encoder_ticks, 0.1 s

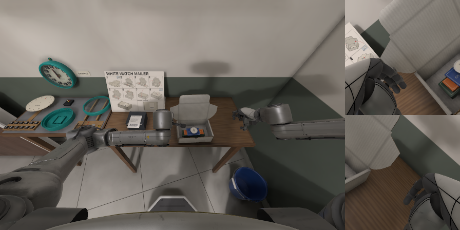R joints 74 89 -118 120 10 -24 92, 550 -391 924, 0 0 -100, 98 22 0, 35, tips 14 15 125, 16 86 127, 7 47 80, -11 44 71. L joints 46 30 -71 123 15 -97 85, 532 15 916, 1 0 -100, -100 6 -1, 57, tips 13 -14 134, 25 -88 135, 6 -87 135, -12 -88 131. Torso joints 783. Base. Head 0 49. Camera 134 -2 1479, 66 0 -75, 0 -100 0
2895,3056,702,3408,2165,1771,3098,35,14,15,125,16,86,127,7,47,80,-11,44,71,2572,2392,1235,3450,2222,941,3020,57,13,-14,134,25,-88,135,6,-87,135,-12,-88,131,783,0,0,2048,2048,2602

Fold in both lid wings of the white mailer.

2895,3056,702,3408,2165,1771,3097,35,14,15,125,16,86,127,7,47,80,-11,44,71,2541,2497,1254,3516,2234,995,2982,57,13,-15,134,25,-88,135,6,-87,135,-12,-88,131,783,0,0,2048,2048,2602
